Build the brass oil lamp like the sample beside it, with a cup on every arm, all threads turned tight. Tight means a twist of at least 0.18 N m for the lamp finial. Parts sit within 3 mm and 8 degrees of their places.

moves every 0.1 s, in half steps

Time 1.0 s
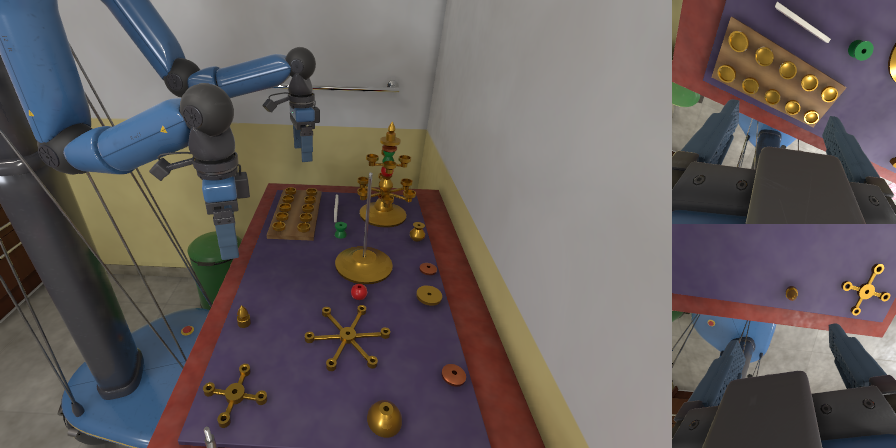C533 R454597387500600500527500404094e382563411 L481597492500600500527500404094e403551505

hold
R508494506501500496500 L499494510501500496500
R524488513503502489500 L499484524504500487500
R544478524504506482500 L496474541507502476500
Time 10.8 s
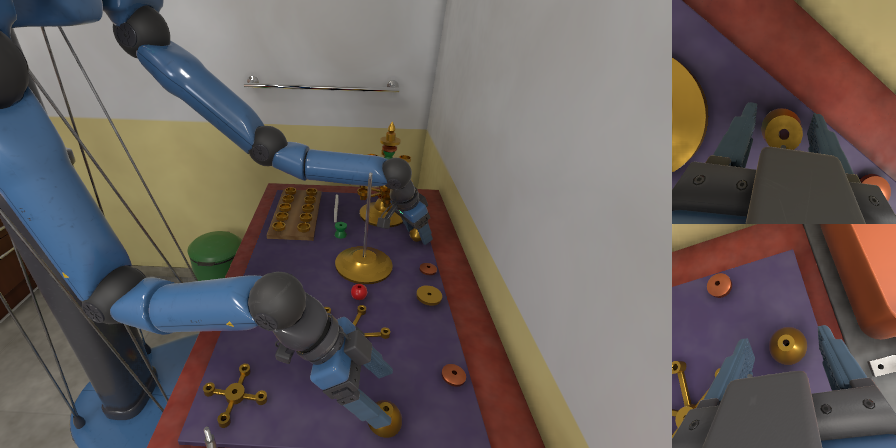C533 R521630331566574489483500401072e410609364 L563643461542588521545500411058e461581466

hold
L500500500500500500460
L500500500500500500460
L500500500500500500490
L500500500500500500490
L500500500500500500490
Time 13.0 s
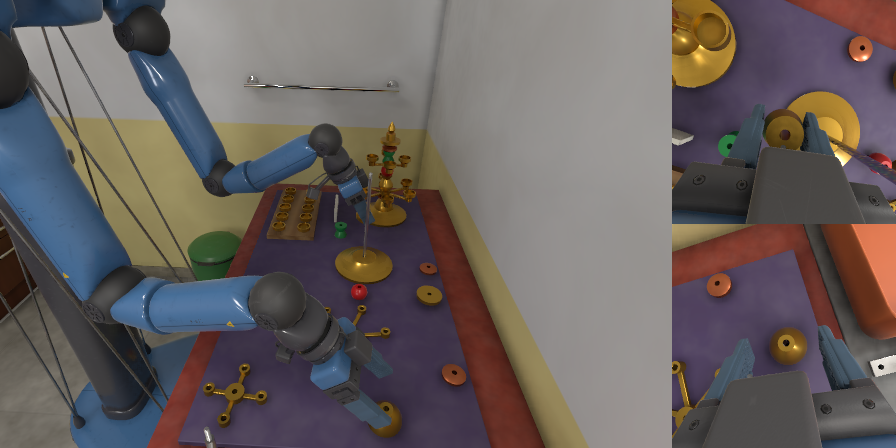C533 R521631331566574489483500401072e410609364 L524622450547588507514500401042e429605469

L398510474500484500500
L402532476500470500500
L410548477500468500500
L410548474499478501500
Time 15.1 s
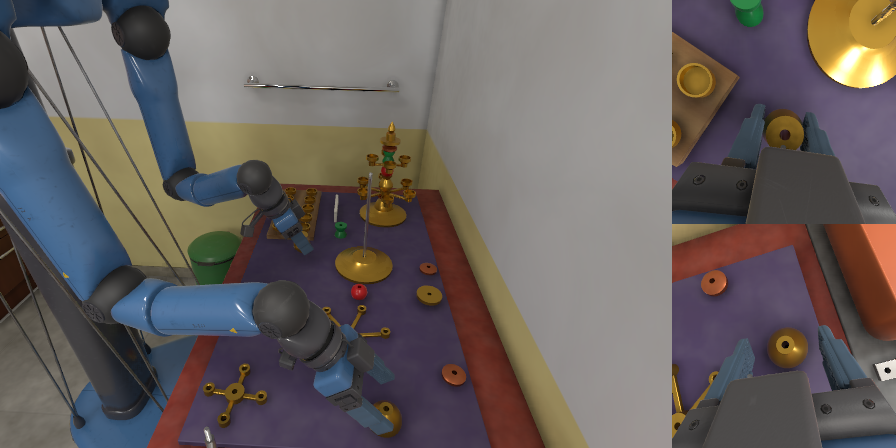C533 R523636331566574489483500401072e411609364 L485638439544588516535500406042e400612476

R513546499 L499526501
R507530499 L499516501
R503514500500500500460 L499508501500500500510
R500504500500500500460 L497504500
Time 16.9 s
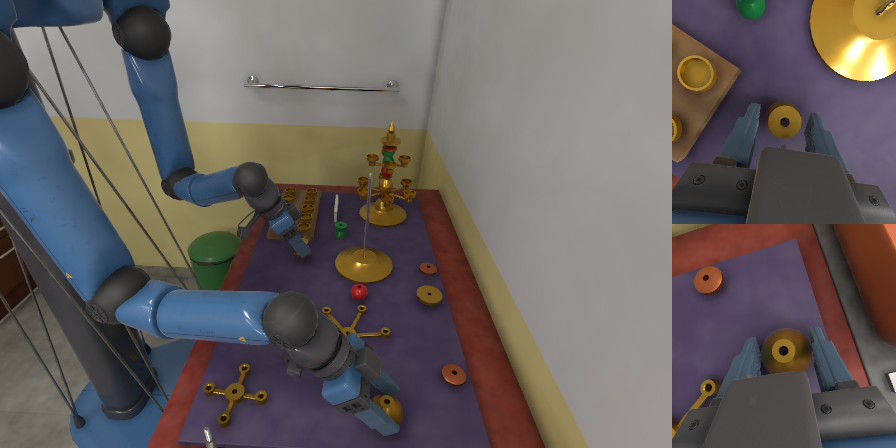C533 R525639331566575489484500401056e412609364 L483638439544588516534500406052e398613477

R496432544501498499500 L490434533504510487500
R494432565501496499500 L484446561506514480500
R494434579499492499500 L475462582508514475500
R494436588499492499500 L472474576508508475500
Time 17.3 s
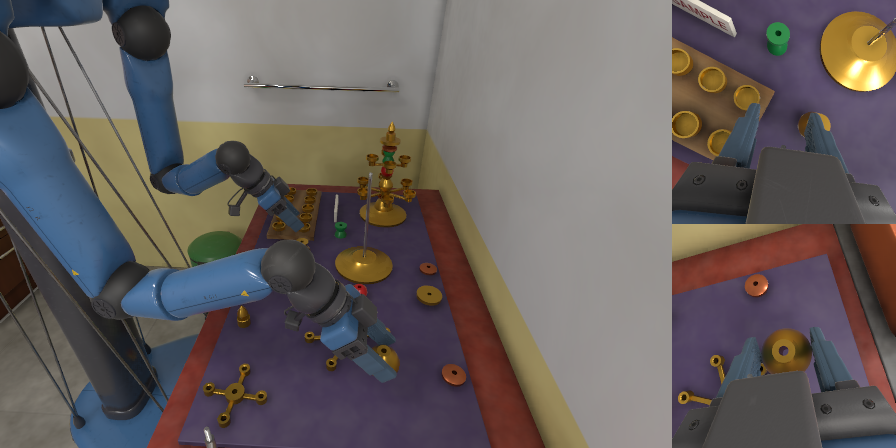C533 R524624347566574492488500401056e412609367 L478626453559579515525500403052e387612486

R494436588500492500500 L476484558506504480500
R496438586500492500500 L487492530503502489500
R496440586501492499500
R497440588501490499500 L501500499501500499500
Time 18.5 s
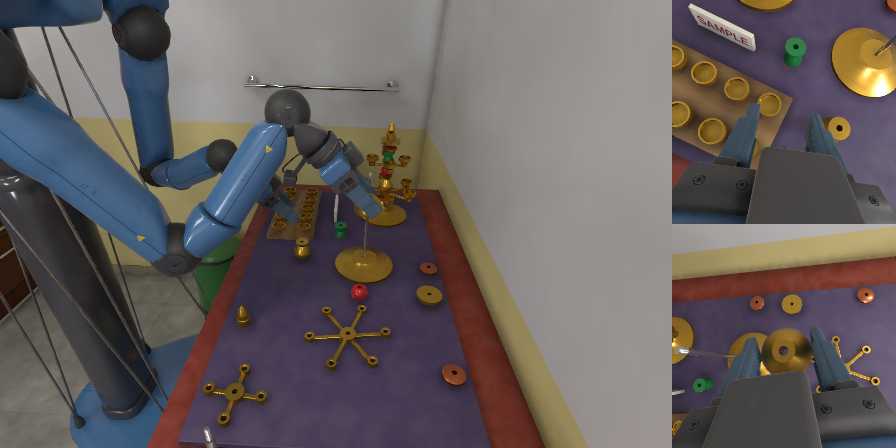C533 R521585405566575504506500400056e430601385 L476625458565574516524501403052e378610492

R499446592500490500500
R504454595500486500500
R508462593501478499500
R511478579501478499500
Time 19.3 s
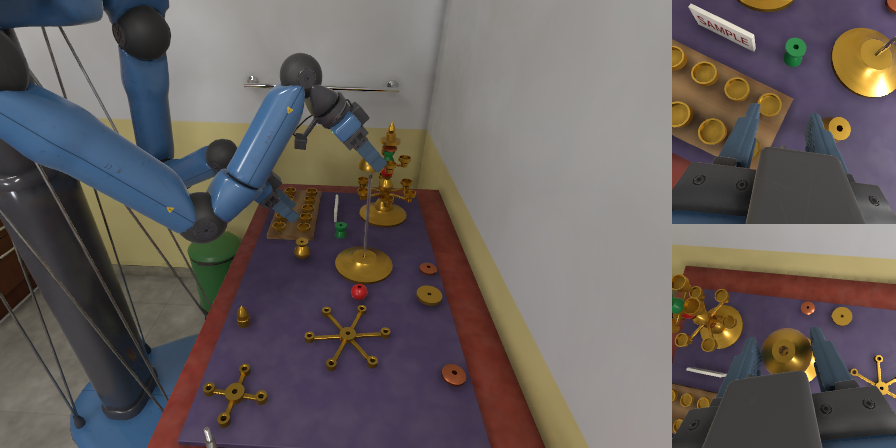C533 R524576431564575517526500403056e439592398 L476625458565574516524501403052e378610492

L497500500
hold
R499496499
hold
R499494496 L499500501
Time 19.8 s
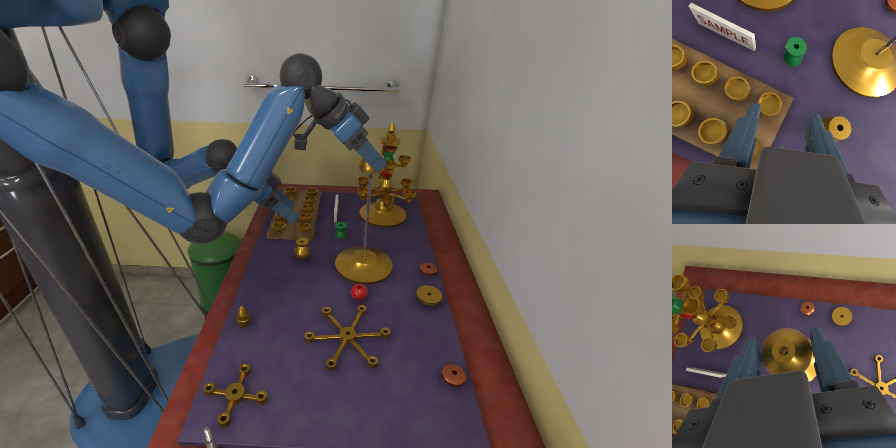C533 R524576431564575517525500403056e439592398 L476625458565574516524500403052e377610493

hold
hold
hold
R497504503
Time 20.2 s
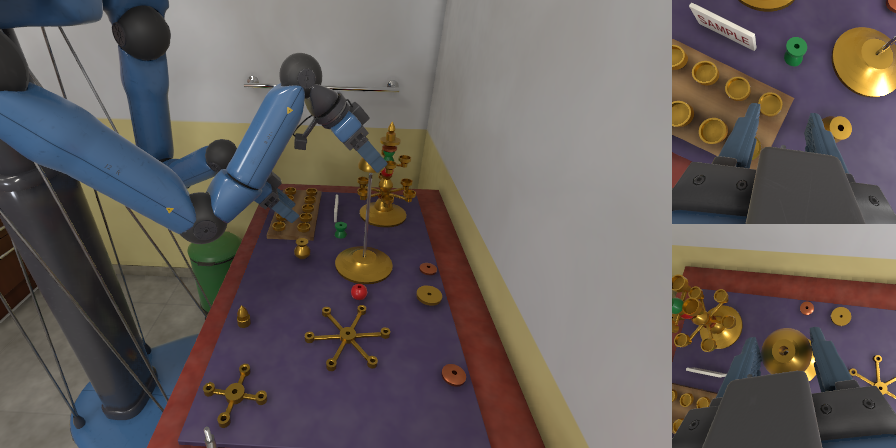C533 R524576431564575517525500403056e439592398 L476625459565574516524501403052e377610493

R497514506
R497520503
R497524500
R499538499
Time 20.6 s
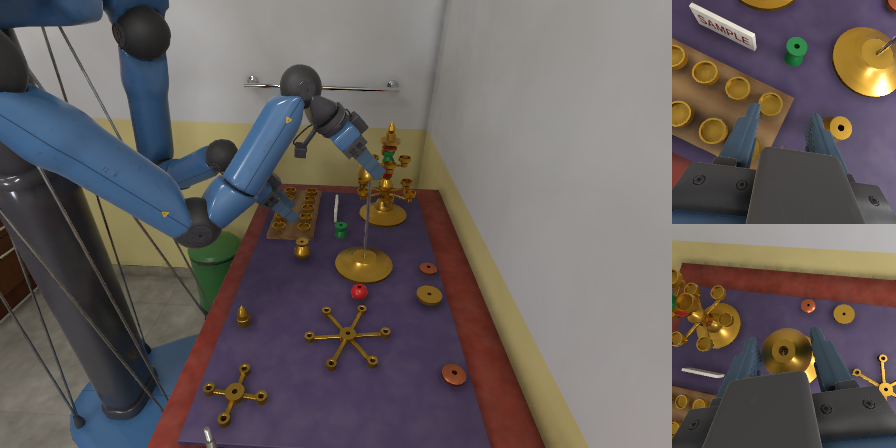C533 R524582431564575517525500403056e436594397 L476625459565574516524501403052e377610493

R500554500
R497572500
R497584500
R497588500
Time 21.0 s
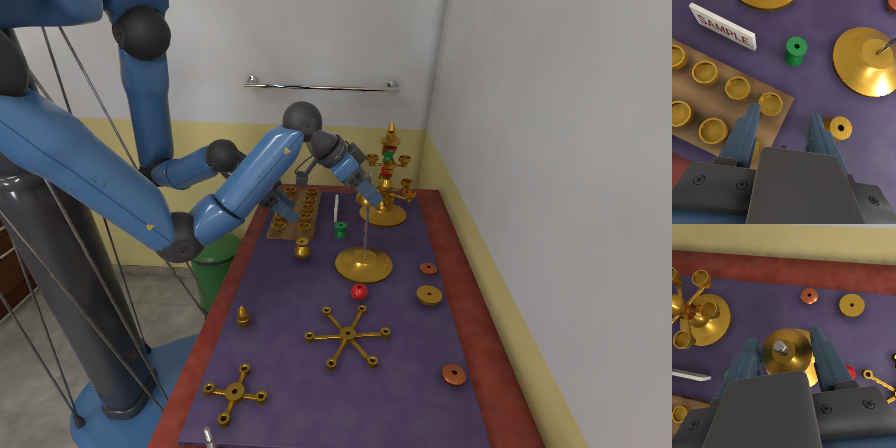C533 R524599431564575517525500403056e428600393 L476625459565574516524501403052e377610493

R497588500
R497590500
R497590500
R497588500
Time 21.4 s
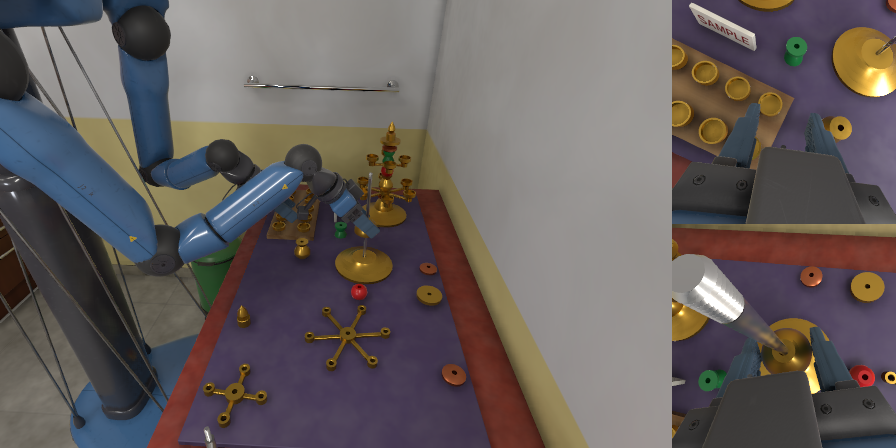C533 R524620431564575517525500403056e420605389 L476625459565574516524501403052e377610493

R499584499
R499572499
R497554500
R499530501
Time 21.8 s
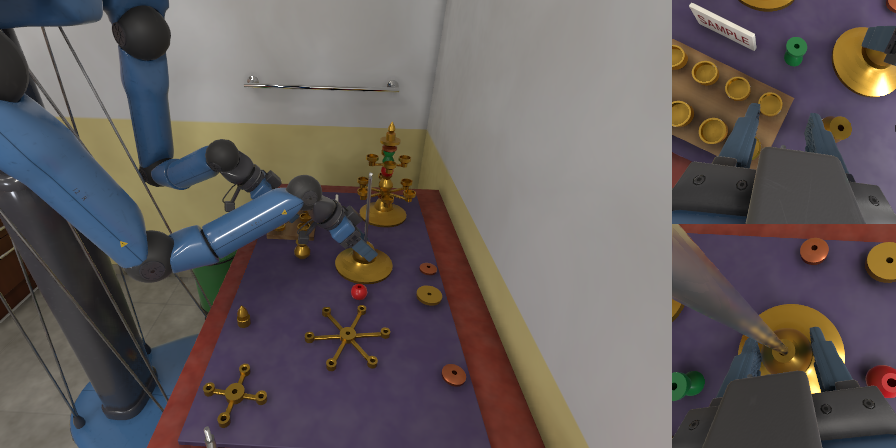C533 R524634431564575517525500403056e416607387 L476625459565574516524501403052e377610493

R500512500500500500510
R500502500
hold
R497502500500500500500
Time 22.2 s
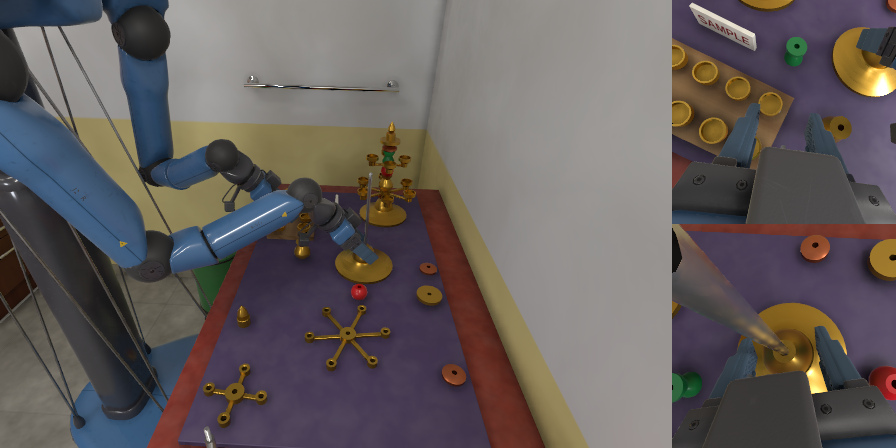C533 R524636431564575517525500403066e416607387 L476625459565574516524500403052e377610493

hold
hold
hold
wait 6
R484482496
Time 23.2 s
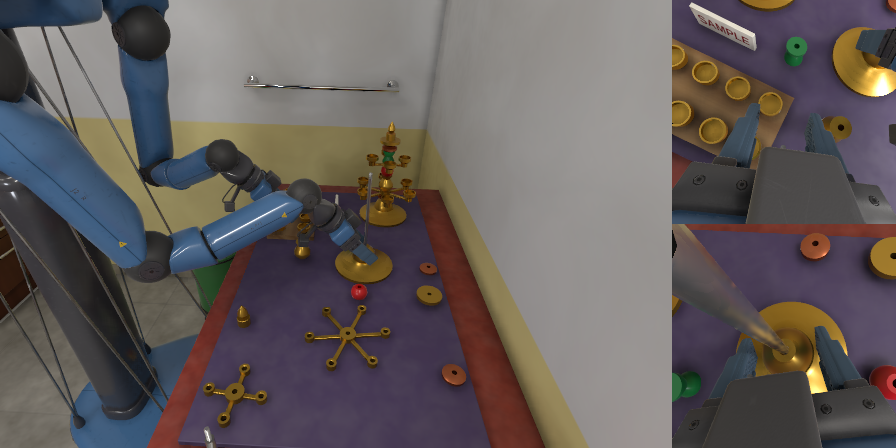C533 R524636431564575517525500403066e415607387 L476625459565574516524501403052e377610493

R472466489
R472460469
R482460448500504500492
R503466429500508500500
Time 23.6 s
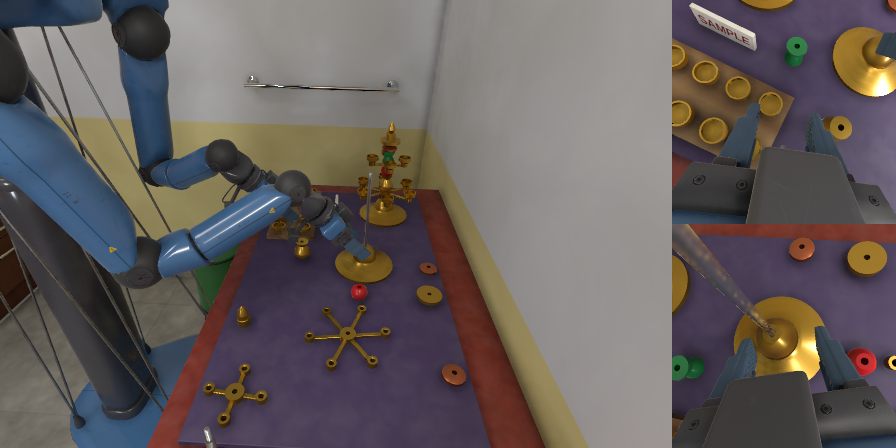C533 R518628424565575516524500403066e411609384 L476625459565574516523500403052e377610493

R531474426500508500500
R564490456500498500500
R591504494499484499500
R600512518499476499500
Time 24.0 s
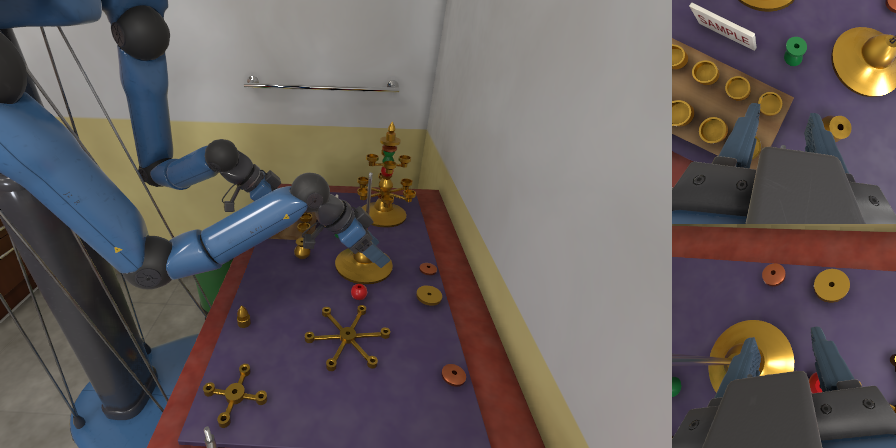C533 R531625415564574518527500404058e420606383 L476625458565574516524501403052e377610493

R600514530500472500500 L501500501
R596514534501472499500
R590514534501472499500
R574514531500476500500
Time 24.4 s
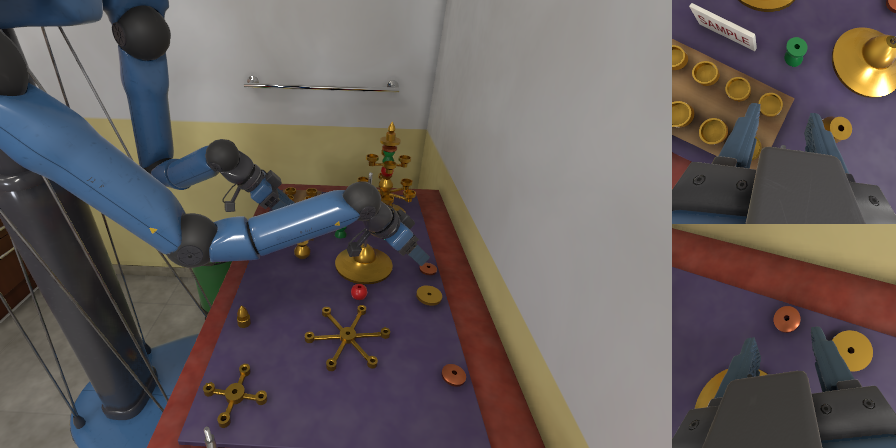C533 R553629422559574531546500411058e440594385 L476625459565574516524501403052e377610493

R555510524500482500500
R530504513499490499500
R507500504
hold
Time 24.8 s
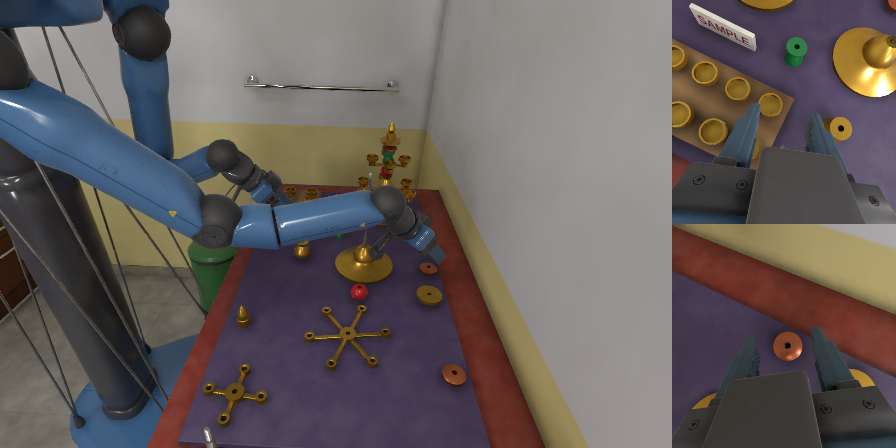C533 R560630425557574536554500416058e449587387 L476625459565574516523501403052e377610493

hold
R506524506
R511548508501500501500
R514552508
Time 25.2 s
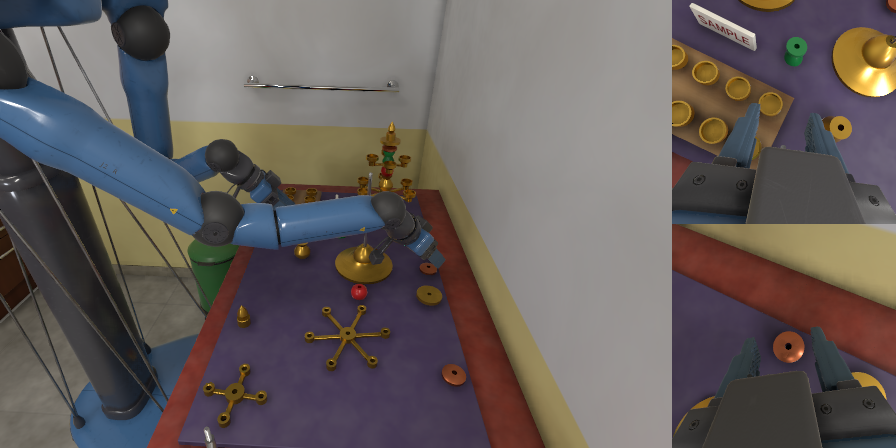C533 R561636426556574536554500416058e450585387 L476625459565574516524501403052e377610493

R513546507
R506530506
R501512501500500500460
R500504500500500500460
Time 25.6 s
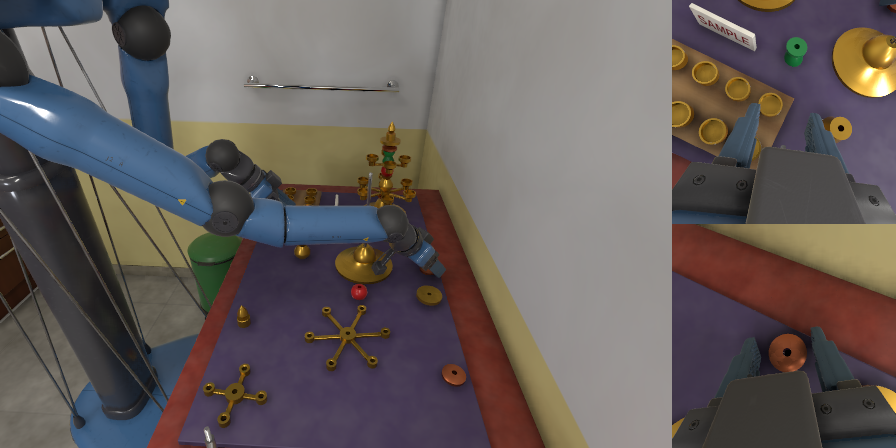C533 R563643427556574536554501416058e454581388 L476625459565574516524501403052e377610493

R500502500500500500460
R500502500500500500460
R500500500500500500460
hold
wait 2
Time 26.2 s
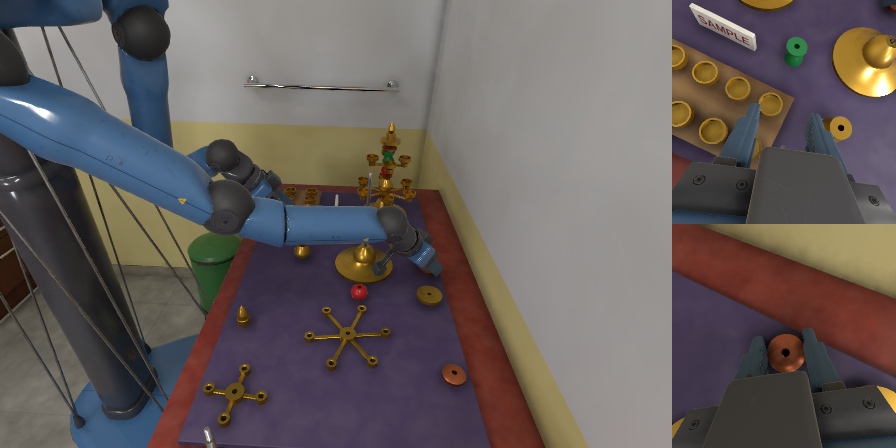C533 R563643427556574536554501416041e454581388 L476625459565574516524501403052e377610493

hold
R500480500
R497458500
R492440500
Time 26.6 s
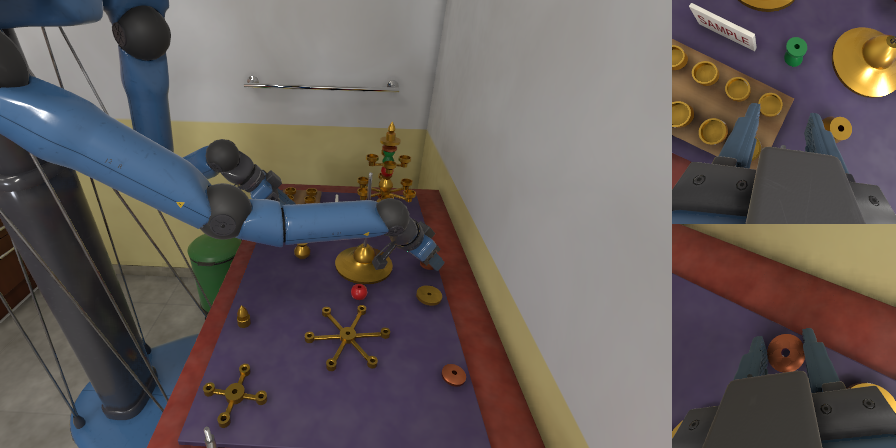C533 R563637427556574536554501416041e453582388 L476625459565574516524501403052e377610493

R484430499
R479418499
R472412500500498500500
R467408499
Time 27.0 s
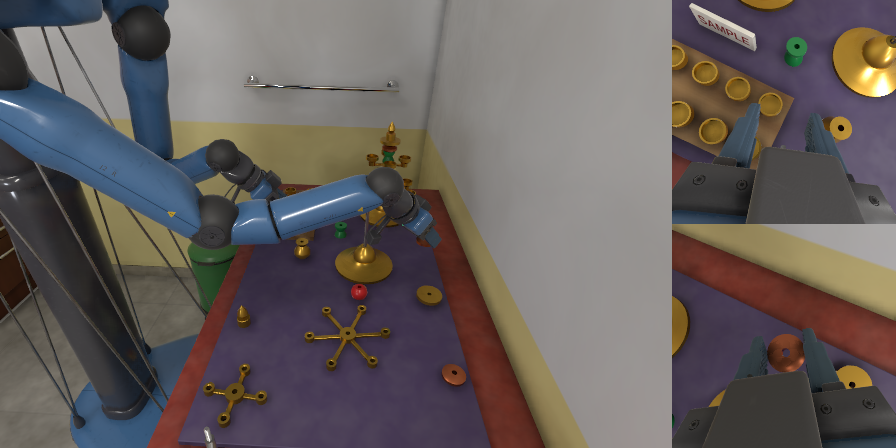C533 R557619426556574536554500416041e448587387 L476625459565574516524500403052e377610493

R466406497501498499500
R465406499
R465408499500498500500
R460410500
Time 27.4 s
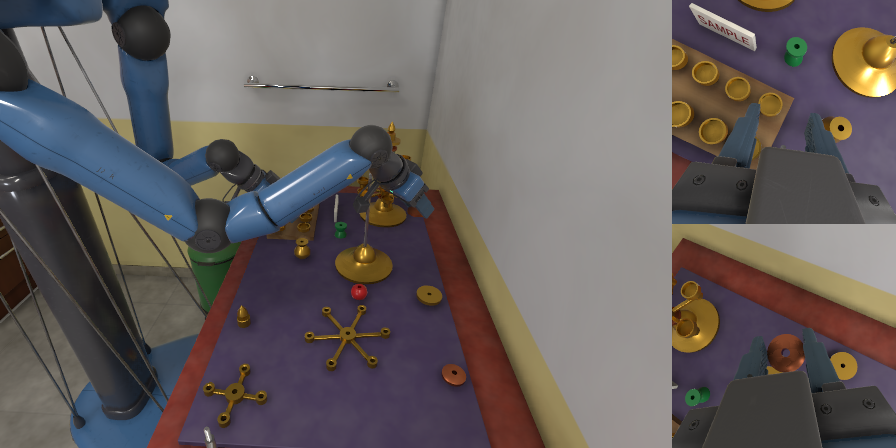C533 R550601426556574537555500416041e446589387 L476625459565574516524501403052e377610493

R455412503500498500500
R446416508
R439424513
R429438520
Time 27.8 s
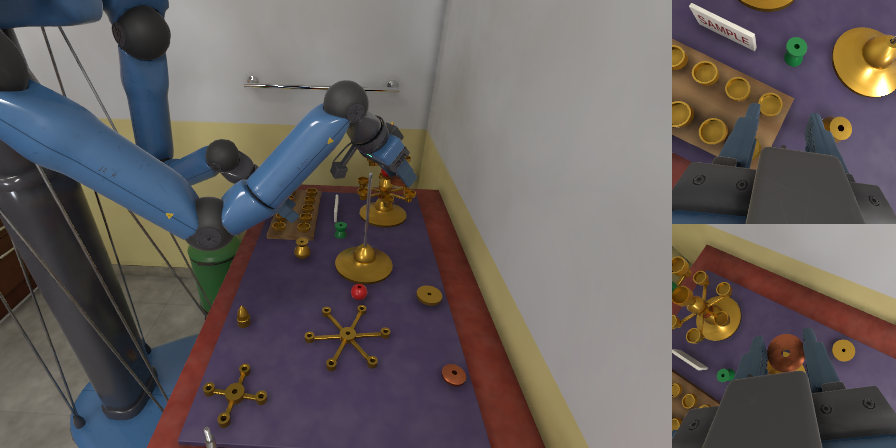C533 R539583427556574537555500417041e445589389 L476625459565574516524501403052e377610493

R424452523501502501500
R432470523
R450486518500502500500
R473496510
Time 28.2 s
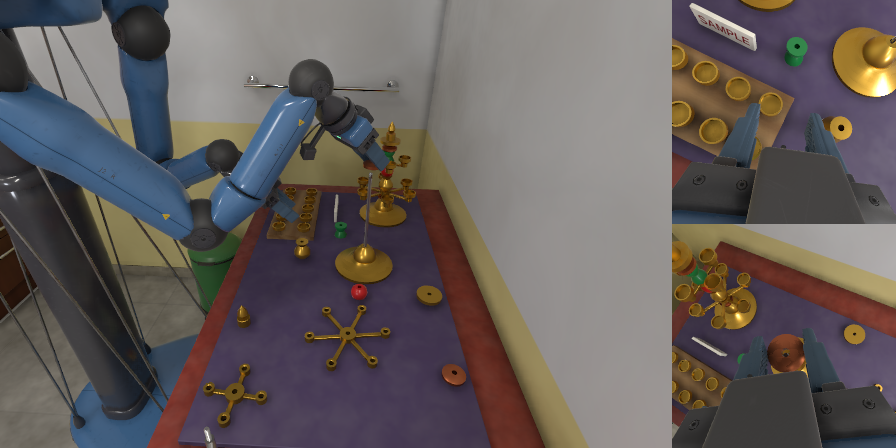C533 R524576432557574537554500416041e441592392 L476625459565574516524500403052e377610493

hold
hold
hold
R499498501
R499498501
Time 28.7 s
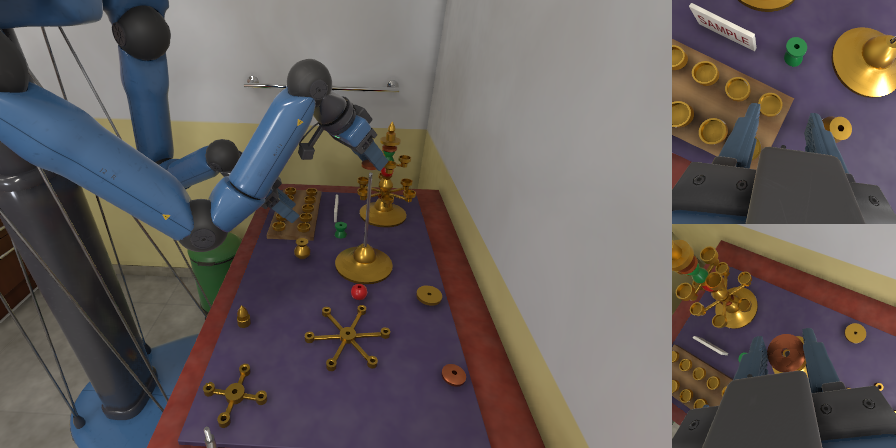C533 R524576432556574537554501416041e440592392 L476625459565574516524501403052e377610493

R499498501
R500498503
hold
hold
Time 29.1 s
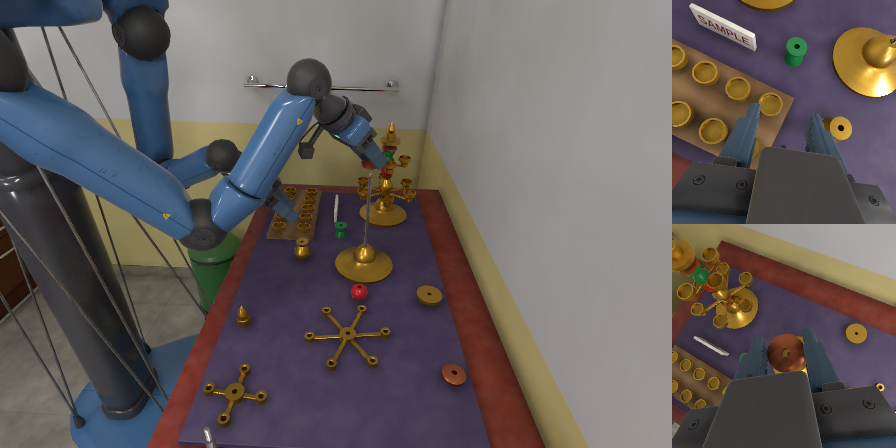C533 R524576432557574537554501416041e441592393 L476625459565574516524501403052e377610493

hold
R499506499
R499516496
R500522497
R499528499
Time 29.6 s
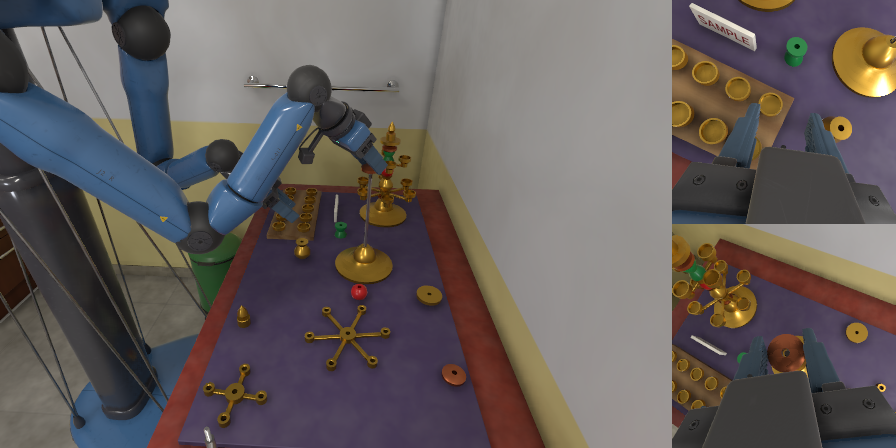C533 R524579432557574537554501416041e439594392 L476625459565574516524501403052e377610493

R500544500
R500560500
R500578500
R499590499
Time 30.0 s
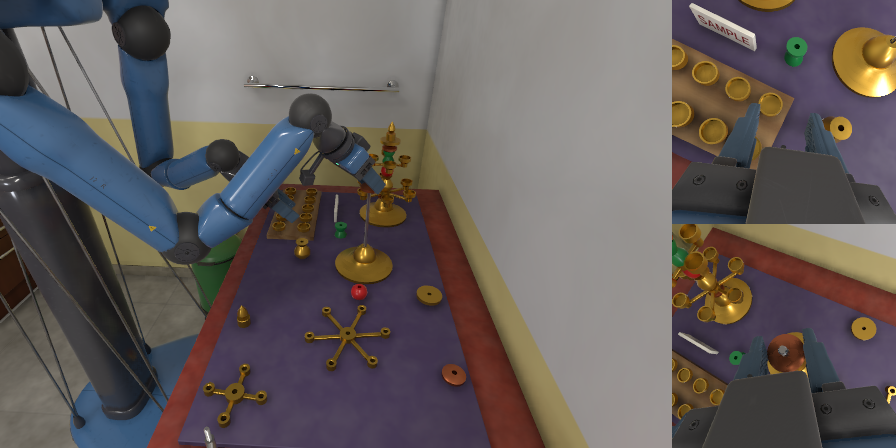C533 R524592432556574537554501416041e432599389 L476625459565574516524500403052e377610493

R499594499
R497592500
R497592500
R500590500
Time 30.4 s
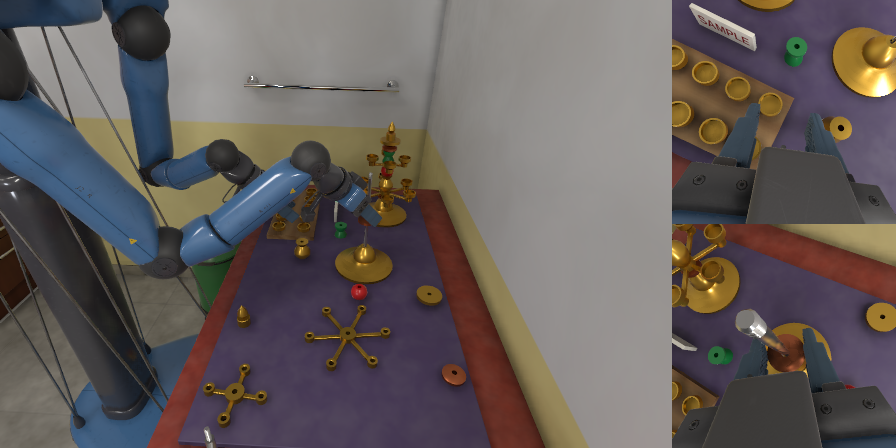C533 R524611432556574537554501416041e422604386 L476625459565574516524501403052e377610493

R500576500
R499558499
R499534499
R497516500499500501511
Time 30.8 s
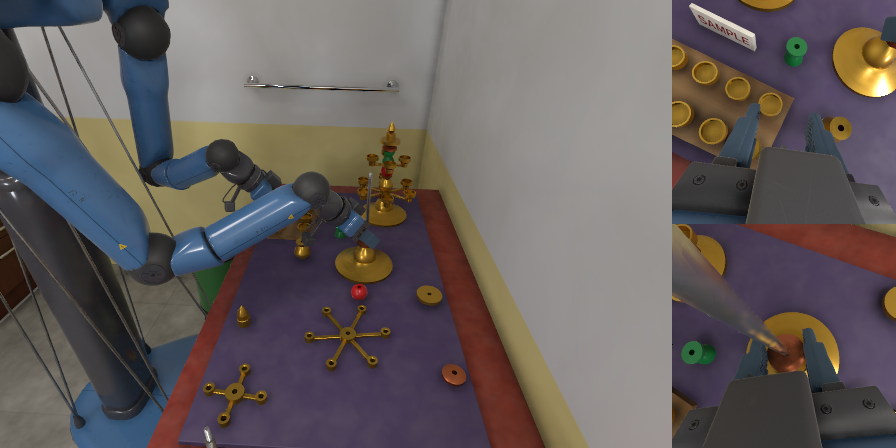C533 R524627432557574537554501416041e418606384 L476625459565574516524501403052e377610493

R499504501
R500500500500500500500
hold
hold
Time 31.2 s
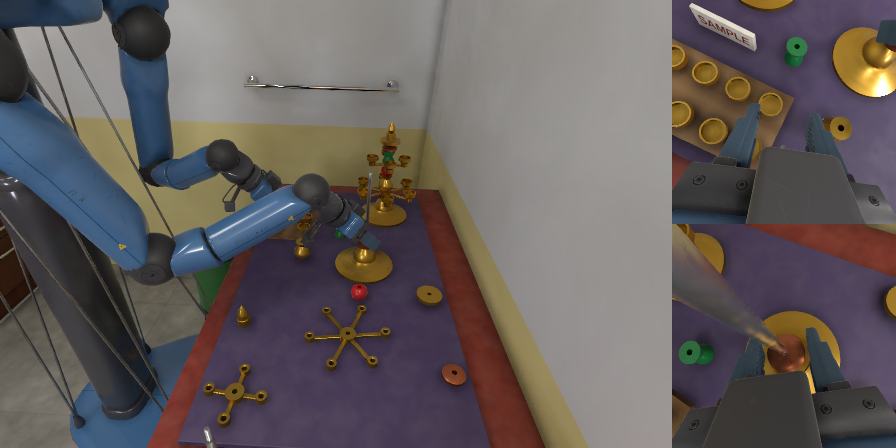C533 R524628432556574537554500416052e418606384 L476625459565574516524500403052e377610493

hold
hold
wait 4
R500500497
hold
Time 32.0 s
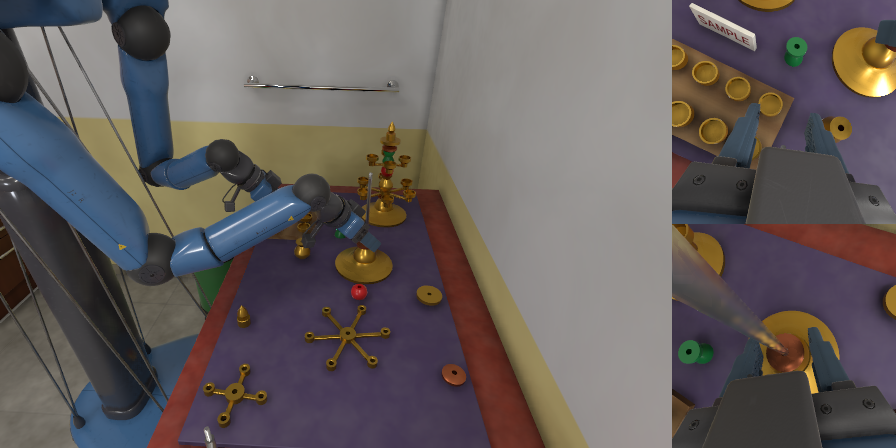C533 R524628431556574537554500416052e418606384 L476625459565574516524501403052e377610493

R500500500
hold
R497496500
R486482492
R476470482
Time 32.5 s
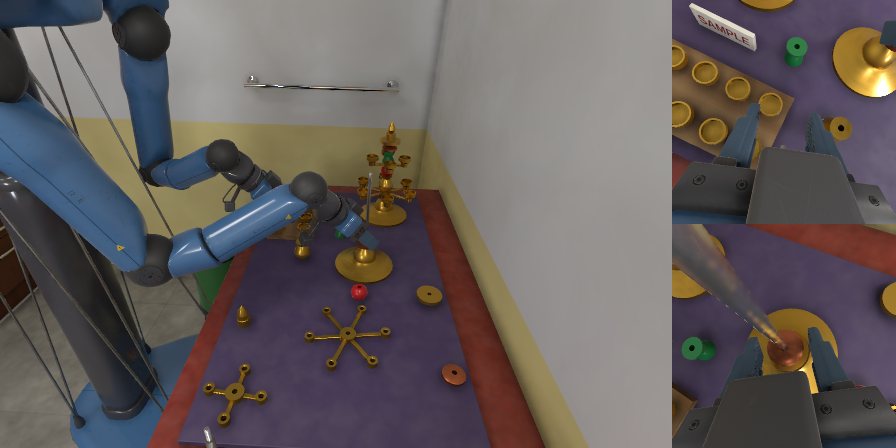C533 R522626431556574536554500416052e417607384 L476625459565574516524500403052e377610493

R477468466500506500500
R482472450500512500500
R490480442500522500500
R496490439500530500500
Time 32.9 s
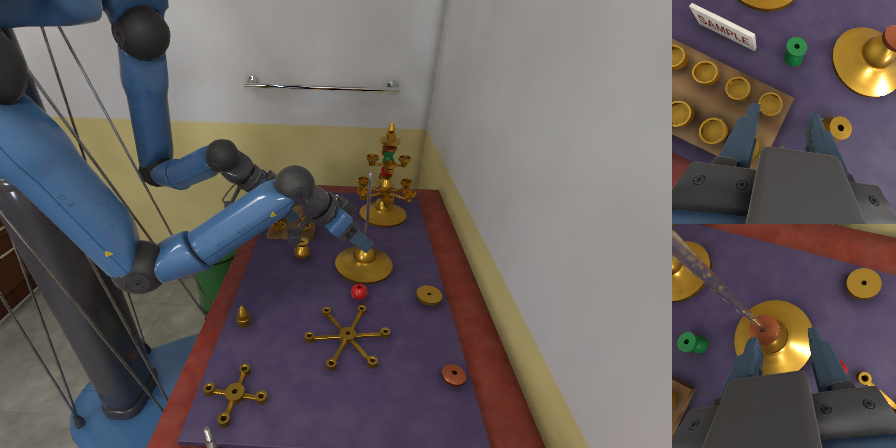C533 R518620419561574529543501410052e413608381 L476625459565574516523501403052e377610493

R499494436500534500500
R500494435500536500500
R499494434500536500500
R499494436499534499500
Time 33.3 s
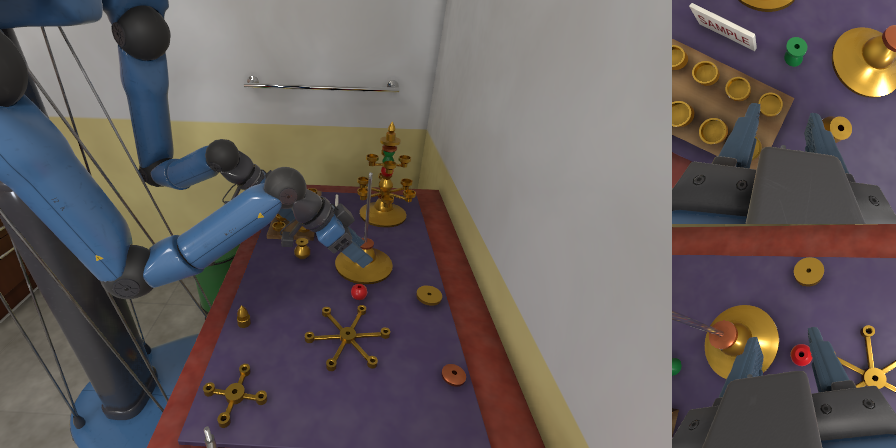C533 R518619406566574514521501402052e410610379 L476625459565574516524500403052e377610493

R499494448497528500500
R499496462499522501500
R500498480500512500500
hold
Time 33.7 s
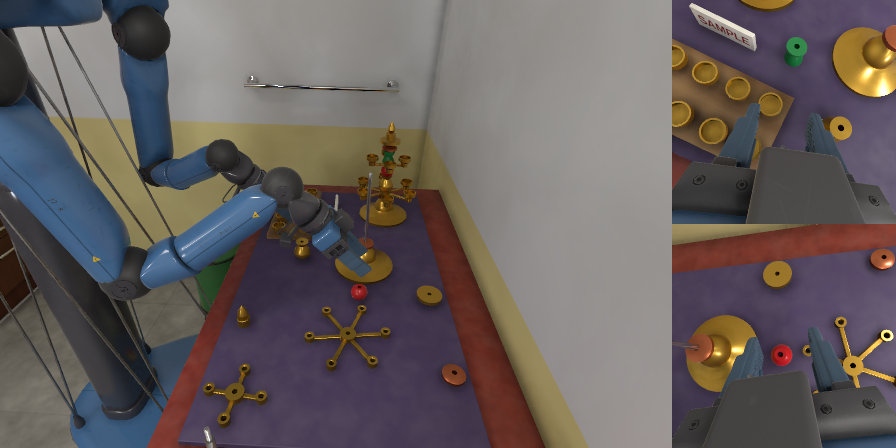C533 R518618398567574503504500400052e409610379 L476625459565574516524501403052e377610493

hold
hold
B499497503
B496490512
B491479525
